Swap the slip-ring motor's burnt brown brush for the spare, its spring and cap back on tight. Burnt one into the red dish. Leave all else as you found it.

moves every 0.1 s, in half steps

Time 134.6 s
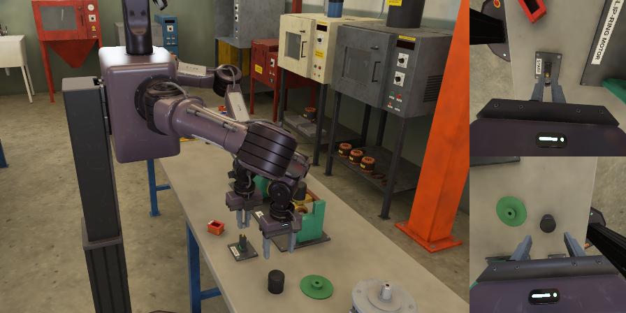C525 R536680471500600500407500464067e517571412 L512687515500600500593500536015e496580577

hold
hold
hold
hold
L497508503e497516497
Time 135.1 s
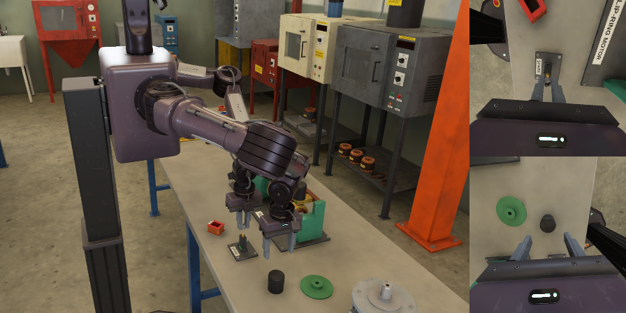C525 R536680471500600500407500464067e517571412 L512688515500600500593500536015e496580577

L497518503e494526498
L497524503e494528498
L497524501e494530493
L496522500e495524490
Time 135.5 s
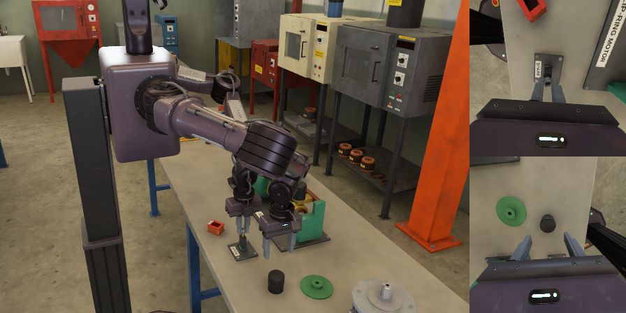C525 R536680471500600500407500464067e517571412 L511693516500600500593500536015e494586578

L498518499e498512489
hold
L497502501
hold
R497498501
L497500503500500500519
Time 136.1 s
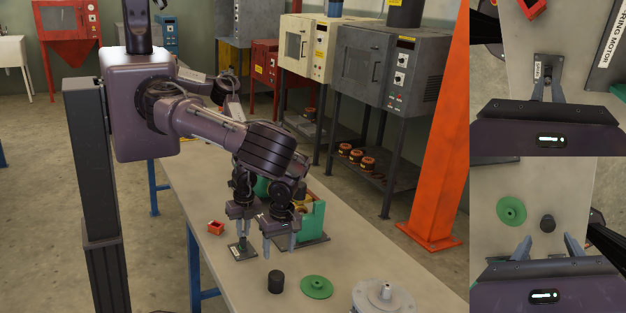C525 R536680471500600500407500464067e517571412 L511695515500600500593500536015e494588577

hold
hold
L497498501
hold
hold
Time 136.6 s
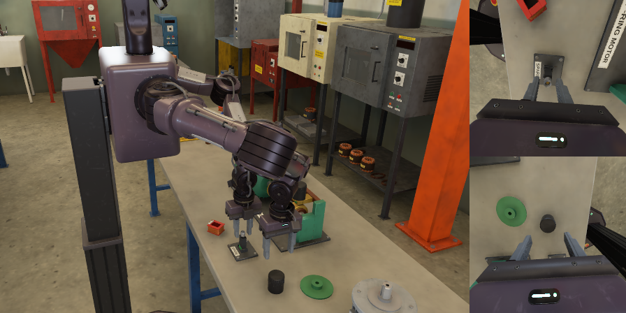C525 R536680471500600500407500464067e517571412 L511695516500600500593500536034e494588577

L497496501
L497484501
L497468501
L497454501
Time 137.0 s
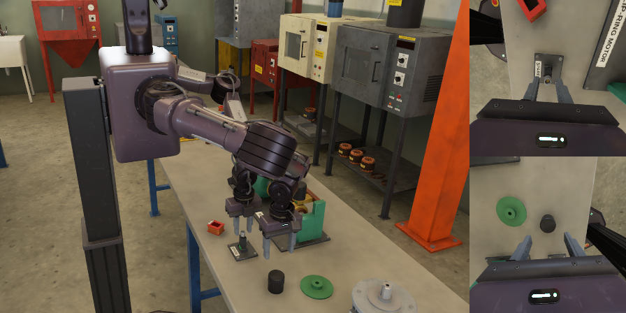C525 R536680471500600500407500464067e517571412 L511692516500600500593500536034e494586578

L499442502
L503432508
L511426517
L525424531e501448524
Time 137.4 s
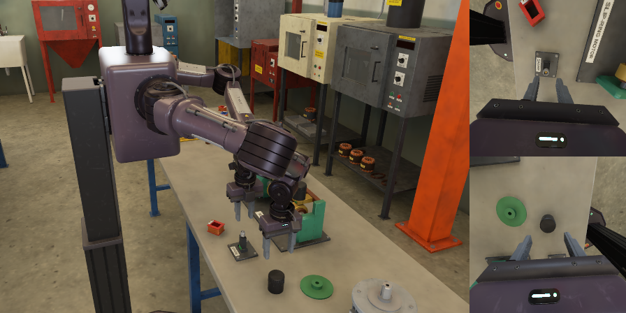C525 R536680471500600500407500464067e517571412 L512680517500600500593500536034e495578583

L537426544e497442531
Re498500499 L546430554e496428526
R496500505500500500497 L550438560e494434528
R489500517 L555446562e491454524
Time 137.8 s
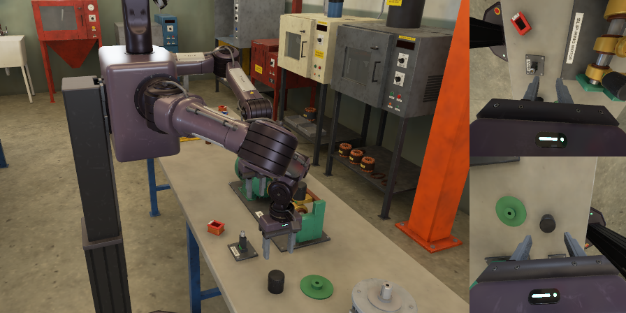C525 R535680472500600500407500464067e517571413 L523662528500600500593500536034e494564590

R481498533500500500492 L560454566
R470500550 L562468573
R464500565500500500485 L564480574
R456500580 L564490574
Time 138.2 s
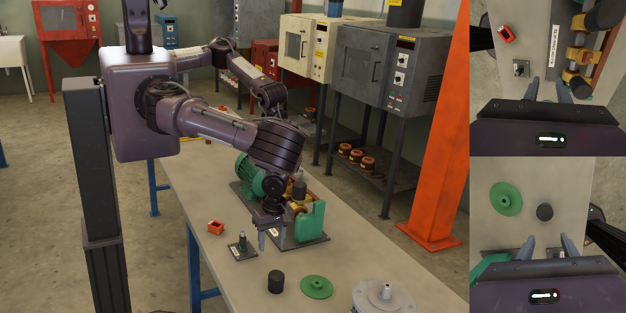C525 R530680482499600500407500464052e523572420 L537655543500600500593500536034e491559596

R449502588499500497494 L566496575
R448502591e547514585 L559508568
R448502591500500500494e539514592 L550520558
R452504586e529518591 L532536538
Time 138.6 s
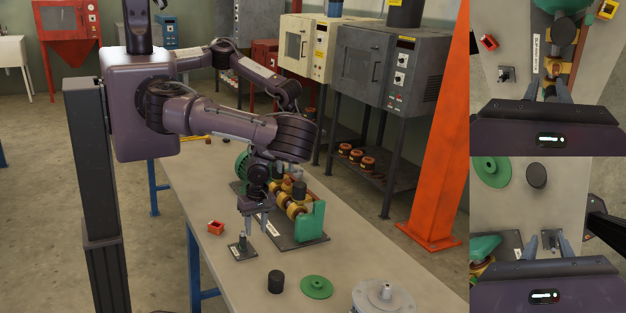C525 R519681501500600500407500464040e533576439 L551656558499600500593501536034e492560595

R455510579500500500496 L515548521
R464522559 L502550507
R476530540 L497542501
R486530520 L496530500
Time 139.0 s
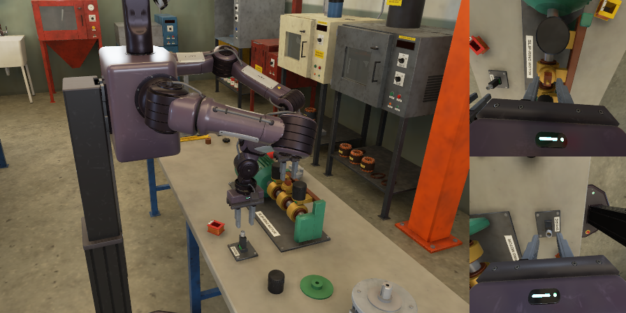C525 R512685515500600499407500464036e536582455 L553667561499600500593501536034e493567593

R493524508 L498520499
R497512503 L497510501
hold
hold
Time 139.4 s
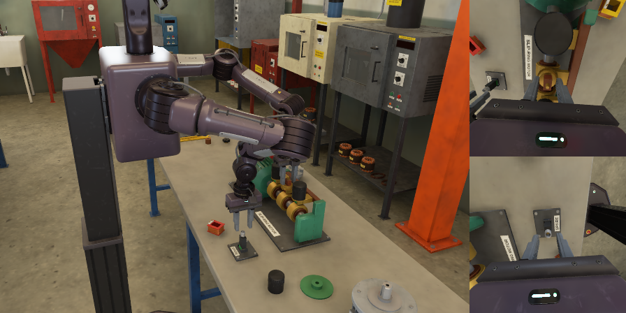C525 R512689516500600500407500464036e536584457 L553670560500600500593500536034e493569593

L496498500498500499474
hold
hold
hold
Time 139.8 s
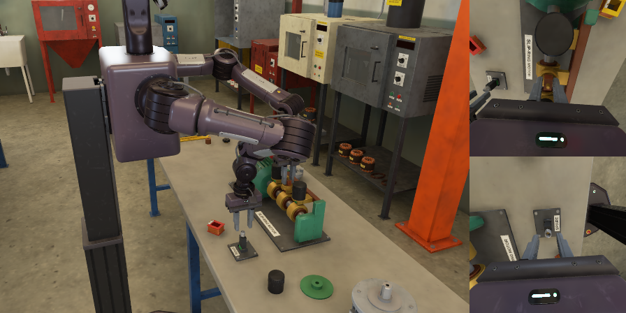C525 R512689516500600500407500464036e536584457 L553670560500600499593500536016e493569593

hold
hold
R497500501
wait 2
R497512501 L497484501
R498526499 L497468501e501478496
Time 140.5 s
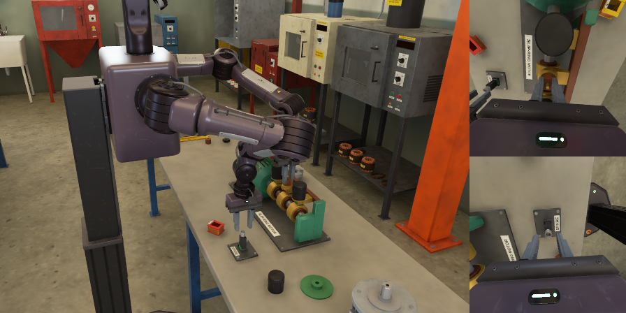C525 R512690516500600500407500464036e536584457 L553668560500600499593500536015e493568593

R498538499 L497452503e500466496
R498542499 L495440502
R497536501 L494424504
R495524502500500500473 L489414506
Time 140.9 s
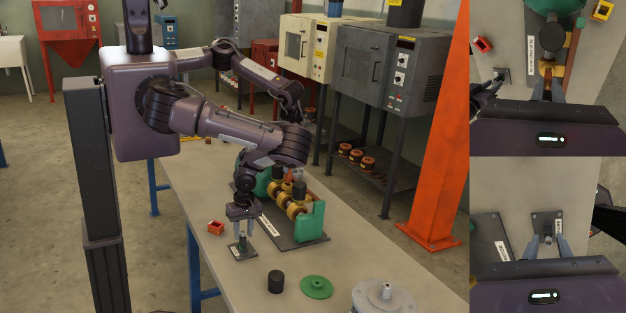C525 R512698515500600500407500464036e535589458 L553655561500600500593500536015e492559596

R497512501 L466422521
R497504501 L444440539e465450551
L428470554e455454560
L417494560e451476567
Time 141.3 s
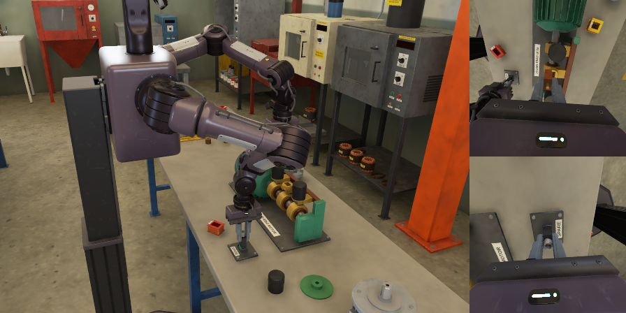C525 R512700515500600500407500464016e534590459 L543643568500600500593500536015e483548607

L415506559e445492571
L415506559e442496566
L415508559
L415508559502500501500
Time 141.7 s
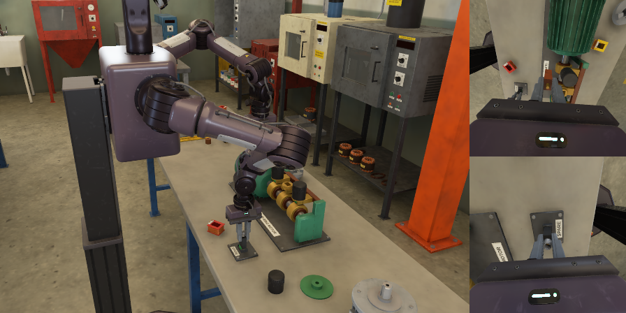C525 R512700515500600500407500464016e534590458 L525644581500600499593500536015e469547624

L415508559
L417506560
L417506560e421504544
L418508556e419506537
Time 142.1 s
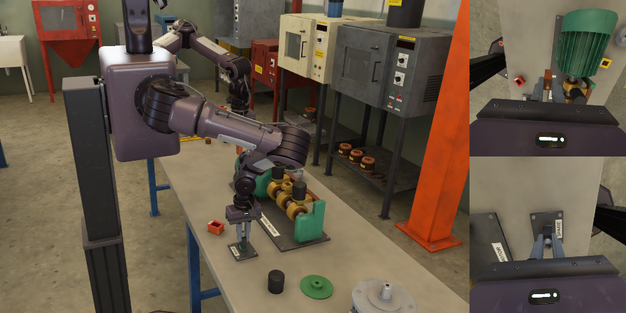C525 R512700515500600500407500464016e534590458 L506646594500600500593500536015e451549635

L426508553e421512532
L435506546e427524528
L447504537
L459504529
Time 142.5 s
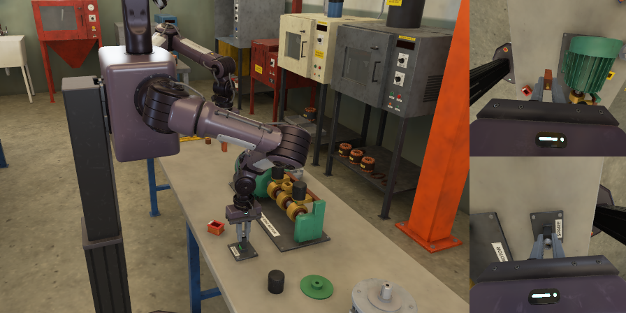C525 R512700515500600500407500464016e534590458 L494647603500600500593500536015e434553642

L475502516
hold
hold
L499500502
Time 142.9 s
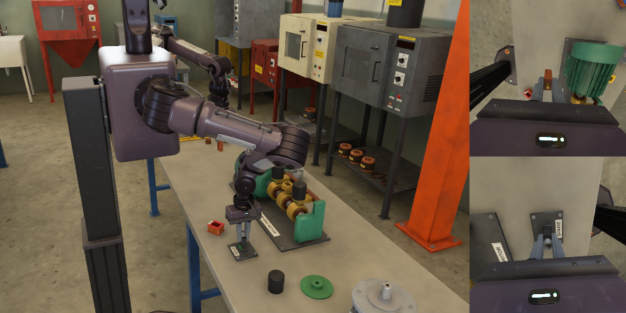C525 R512700515500600500407500464016e534590458 L490647605500600500593500536015e431554642

hold
hold
hold
L499500504
hold
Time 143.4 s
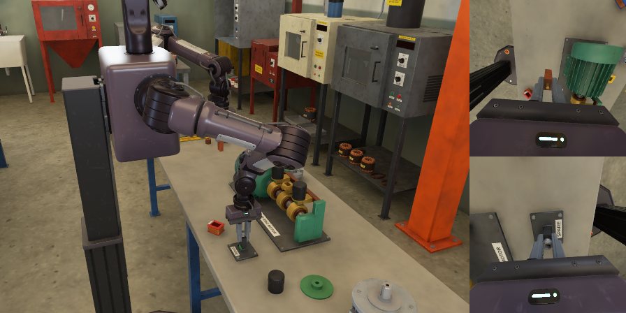C525 R512700515500600500407500464016e534590458 L490647606500600500593500536015e431554642

hold
hold
R497486501
R497472501
R497456501
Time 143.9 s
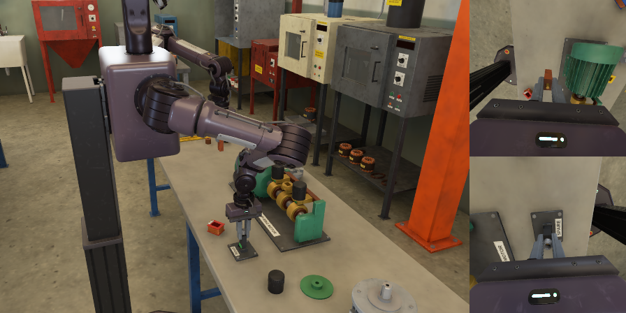C525 R512697515500600500407500464016e535588458 L490647606500600500593500536015e431554642

R497440501
R499422502
R502412505500500500500
R509406514
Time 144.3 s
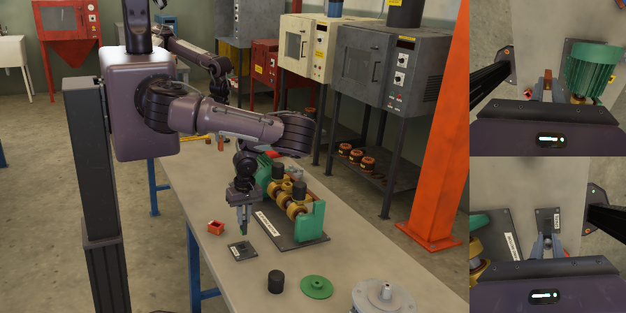C525 R512681516500600500407500464016e536580455 L490647606500600500593500536015e431554642

R518404524e507440505
R529410535e507422522 Le504500500
R537418544e502416533
R542424553e498416533
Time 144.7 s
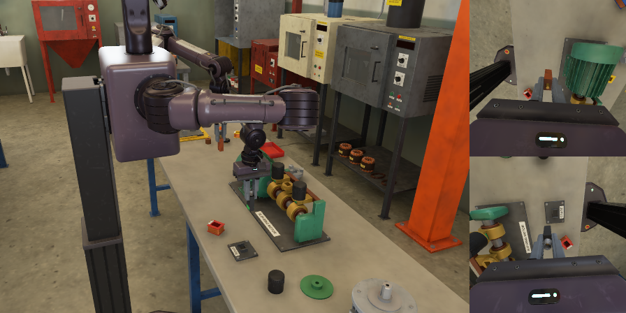C525 R518661523500600500407500464016e537564459 L490647606500600500593500536015e430555642

R547428557e492420538
R552438559e490440541 L496500500
R556448565
R562462571
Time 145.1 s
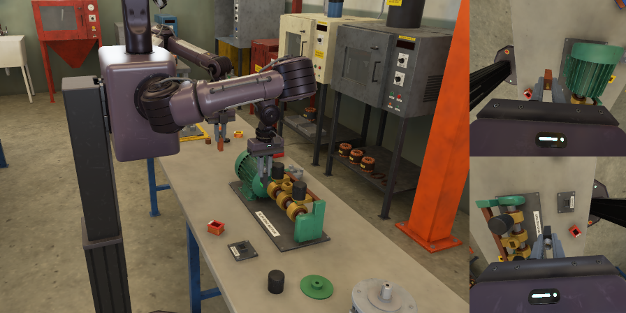C525 R529649534500600500407500464016e536551468 L490647606500600500593500536015e430554643

R565476575
R567488577
R566500575
R559516568
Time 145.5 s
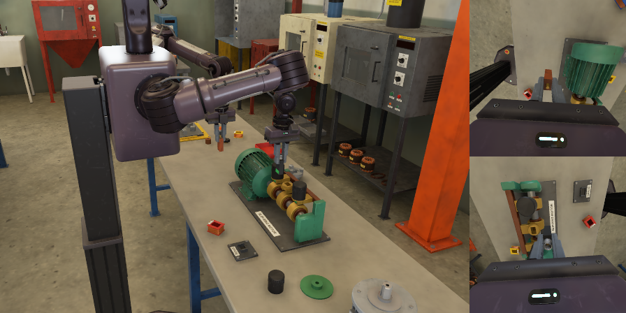C525 R545644552499600500407499464016e533551484 L490647606500600500593500536015e430554642

R549532557
R529546535
R511550515
R503542503
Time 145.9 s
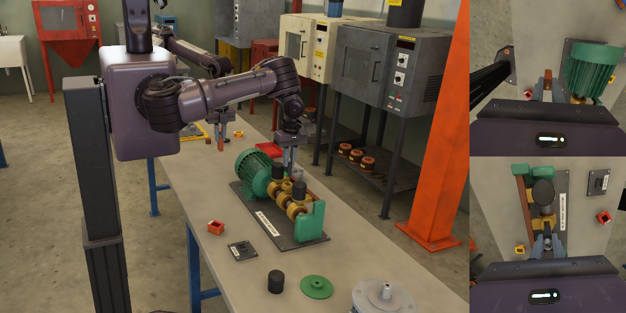C525 R553652560500600500407500464016e530558495 L490647606500600500593500536015e430554642

R498528499
hold
R497502501
hold
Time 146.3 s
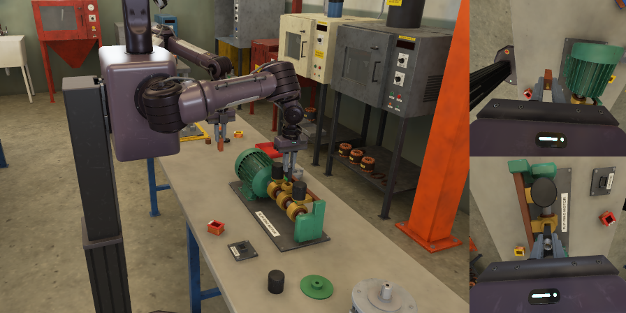C525 R553657560500600500407500464016e530560495 L490647606500600500593500536015e430554643

hold
hold
R496506500
R496514500
R497522501
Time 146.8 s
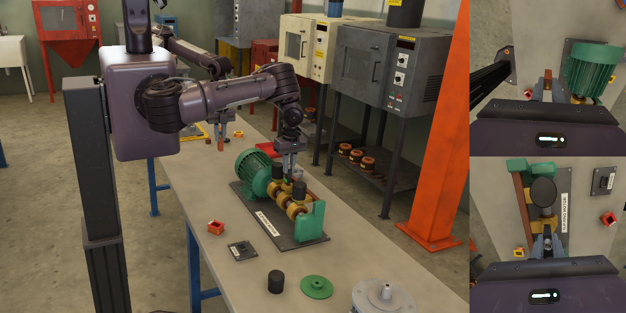C525 R553659560500600500407500464016e530561496 L490647606500600500593500536015e430554642

R497526501
R497528501
R497530503
R497528501
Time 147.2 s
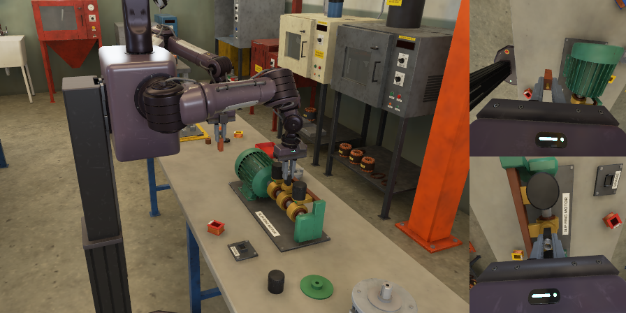C525 R553666560500600500407500464016e530565497 L490647606500600500593500536015e430554643

R497524501
R497520501
R496516500
hold
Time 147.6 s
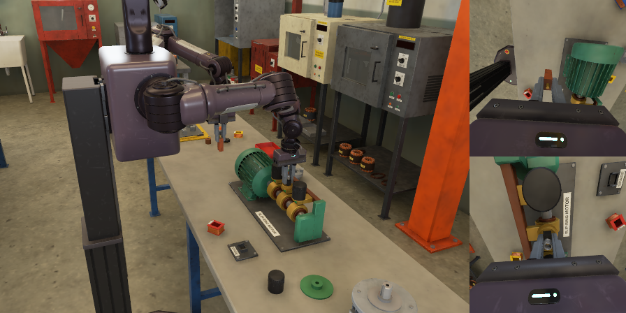C525 R553670560500600500407500464016e530567498 L490647606500600500593500536015e430554643

R497502501
hold
hold
R497500501
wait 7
R497500501500500500521
hold
hold
hold
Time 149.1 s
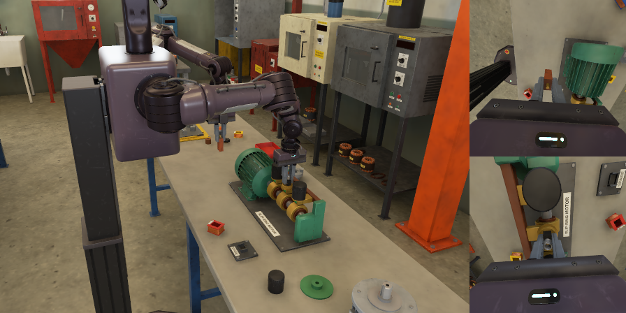C525 R553670560500600500407500464015e530568498 L490647606500600500593500536015e430554643

hold
hold
hold
hold
R497494501
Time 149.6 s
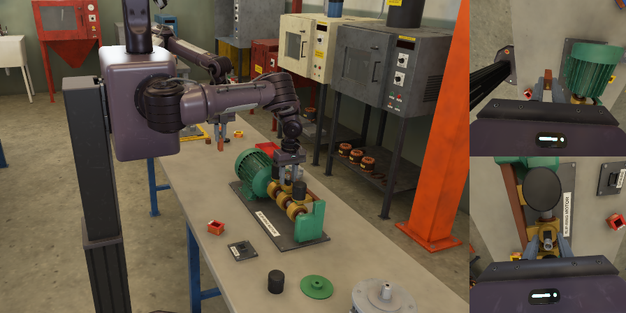C525 R553670560500600500407500464036e530568498 L490647606500600500593500536015e430554643

R497480501
R497462501
R496442500
R495430492
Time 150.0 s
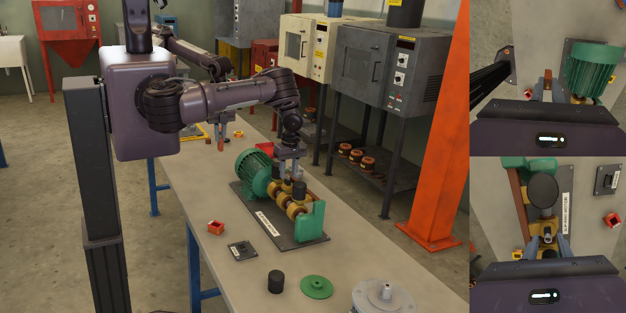C525 R553662561500600500407500464036e530563496 L490647606500600500593500536015e430554643

R490434464
R484450436
R480474413
R478494401500500500506
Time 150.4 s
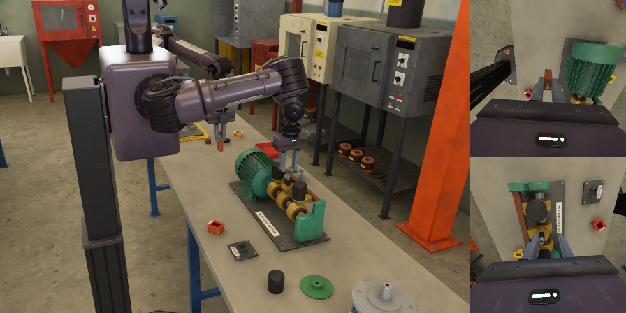C525 R550651548500600500407500464036e535555481 L490647606500600500593500536015e430554643

R478504397
R477508399499500502513
R478514401
R477518403498500499520
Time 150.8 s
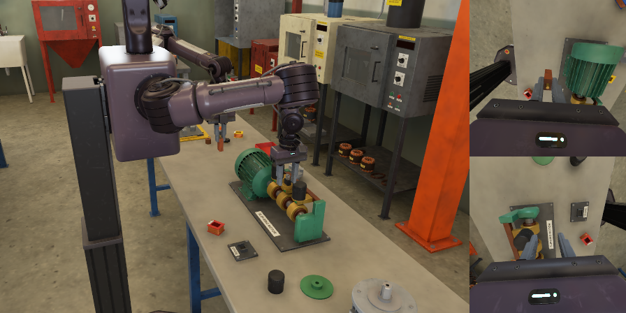C525 R546653525500600501407500464049e536554458 L490647606500600500593500536015e430555643

R477526403
R478534406500500500507
R478544408499500502500e480514424
R479550410499500502503e477522427
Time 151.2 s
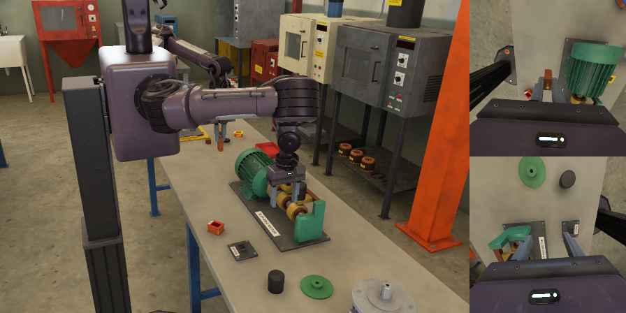C525 R542661504500600500407500464064e533557440 L490647606500600500593500536015e430555643

R481554416e473542425
R482560420e470548428
R482564420e465552431
R483564423e462542436
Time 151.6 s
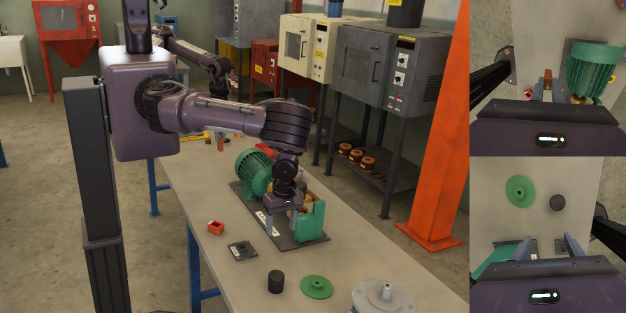C525 R538674486499600500407500464067e526566424 L490647606500600500593500536015e430555643

R484564430e462538449
R487562444e468536460
R491560462
R493554480
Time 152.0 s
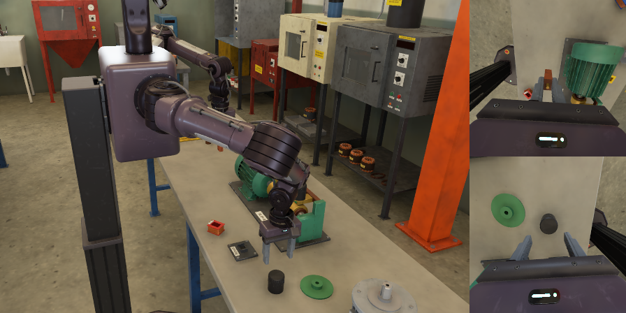C525 R536688473499600500407499464067e520574416 L490647606500600500593500536015e430555643

R496538494
R496524499
R497512501
hold
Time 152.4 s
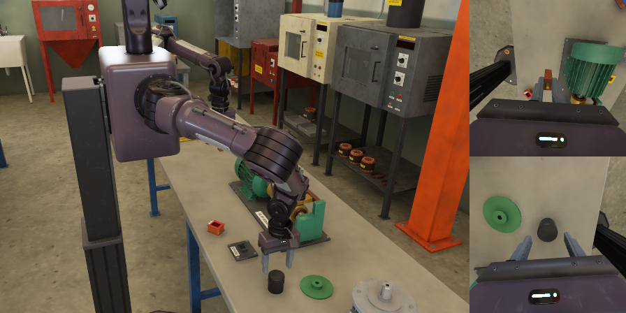C525 R535694472499600500407500464067e521576417 L490647606500600500593500536015e430555643

hold
hold
hold
R497508501
R497522501
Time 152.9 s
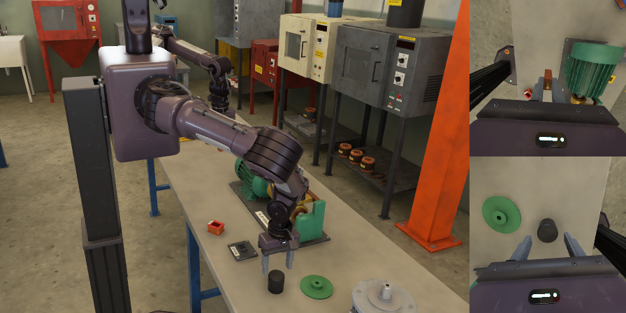C525 R535696471499600500407500464067e521577417 L490647606500600500593500536015e430555643

R497534501
R498542499
R499544502499500497500
R497540501
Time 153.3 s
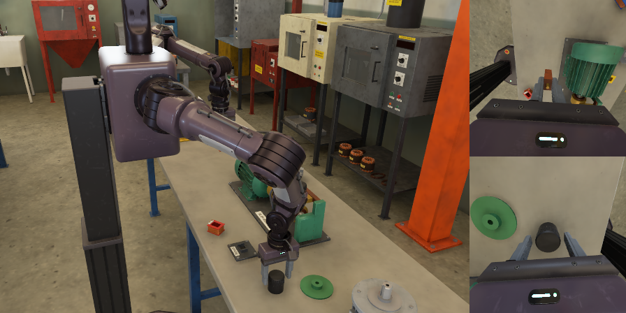C525 R536705472500600500407500464067e523581421 L490647606500600500593500536015e430555643

R497532501
R497522501
hold
R497502501
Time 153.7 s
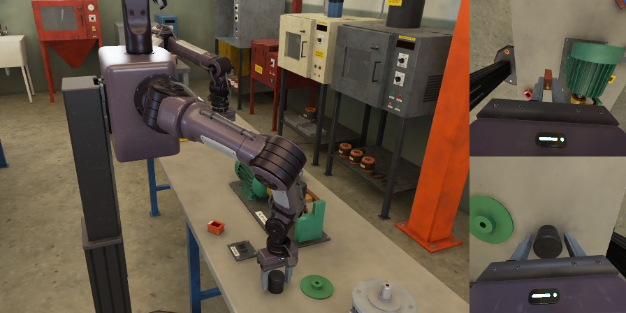C525 R536709472500600500407500464067e524584423 L490647606500600500593500536015e430555643

R497500501500500500471
hold
hold
hold
hold
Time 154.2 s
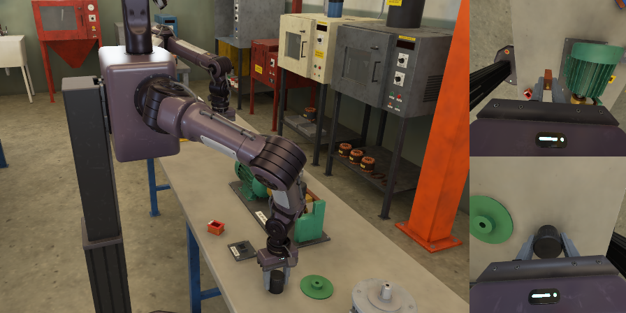C525 R536709472500600500407500464048e524584423 L490647606500600500593500536015e430555643

hold
hold
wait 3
R498480499
R498458499
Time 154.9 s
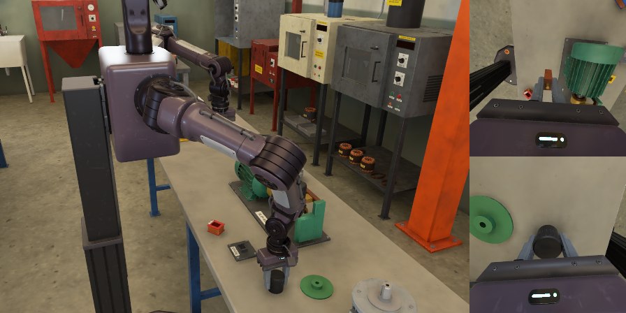C525 R535708471500600500407500464048e523583423 L490647606500600500593500536015e430555643

R499442502
R499430504e490462477
R500416511500496500500
R500410523500490500500
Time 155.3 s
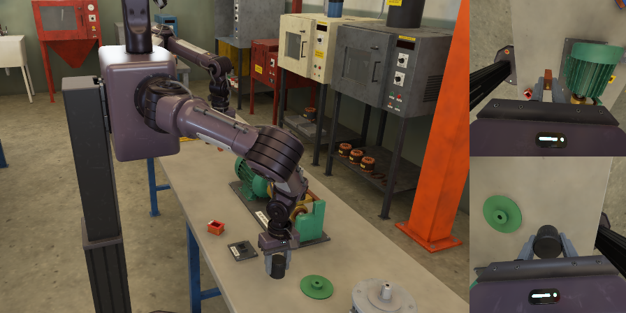C525 R536693472501600500407501463048e521575417 L490647606500600500593500536015e430554643

R505410543499480502500
R510414557499474502500
R511420571498470499500
R511426577498468499500
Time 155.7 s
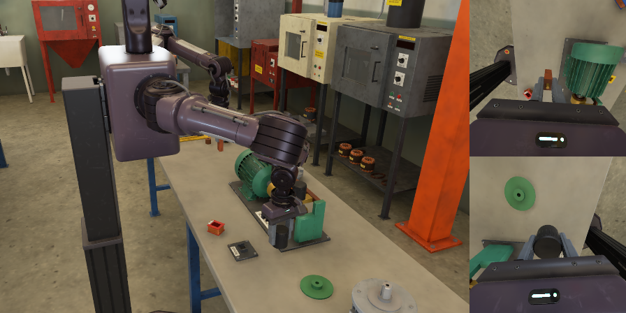C525 R538676482500600500414500449048e524569421 L490647606500600500593500536015e430554643

R512428580500468500500
R514430580500470500500e532464562
R515436583500470500500
R513442589500470500500e527458579
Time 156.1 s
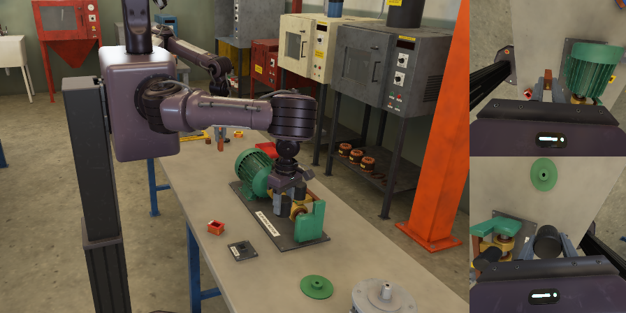C525 R542659501500600500431500428048e531562435 L490647606500600500593500536015e430555643

R513448593500468500500e523452586
R516456596500468500500e517460588
R517468601500470500500e510458596
R518476603500470500500e503466602
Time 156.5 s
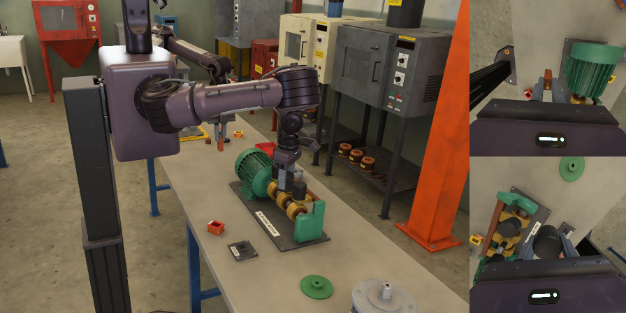C525 R545649522500600500450499414048e535552456 L490647606500600500593500536015e430555643

R518484603501470498500e499484603
R518490603503470499500
R518496603502470501500
R516500598500470500500
